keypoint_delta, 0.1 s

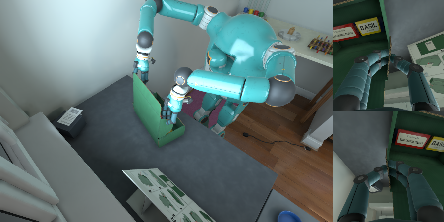R -144 640 726, -21 96 -16, 70 3 -72, 0, tips 0 -9 145, 12 6 146, -12 7 146. L 8 640 477, -25 96 -12, 32 -3 -95, 0, tips 0 9 146, 12 -5 145, -12 -7 147. Base. Camera 838, 0 77 64, 100 -1 0

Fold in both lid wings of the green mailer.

R514505499490496499486495496t500513494i500493497m500489495 L505505513496496493491495490t500486493i500506497m500511495 B500500500
